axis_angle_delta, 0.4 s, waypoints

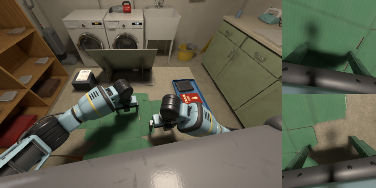R 330 -156 38, 0 0 -100, 0 -100 0, 110. L 469 10 15, 0 0 -100, 0 -100 0, 100. Base. Head -10 52. Camera 149 -13 576, 61 -11 -78, -18 -98 0

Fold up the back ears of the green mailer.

right position: 0.0 -0.1 -0.1; rotation: 0.69 0.72 0.12 0.2
left position: -0.1 -0.5 1.5; rotation: -0.18 0.94 -0.30 0.5; gripper: 10.0
base: 0.0 0.0 0.0
head: 0.1 0.0
